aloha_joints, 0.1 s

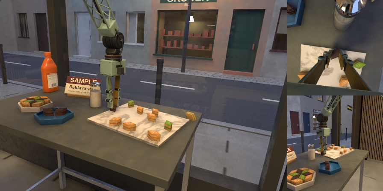R joints 1 45 95 0 40 -82, 857 -10 58, 0 0 -100, 99 -15 0, 32. Torso joints 223. Base. Camera -41 -590 420, 88 39 -28, 42 -91 5
[0.013, 0.784, 1.659, 0.002, 0.701, -1.430, 0.18, 0.223, 0.000, 0.000, 0.000]

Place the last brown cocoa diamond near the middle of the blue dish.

[0.012, 0.765, 1.658, 0.002, 0.719, -1.424, 0.18, 0.223, 0.000, 0.000, 0.000]
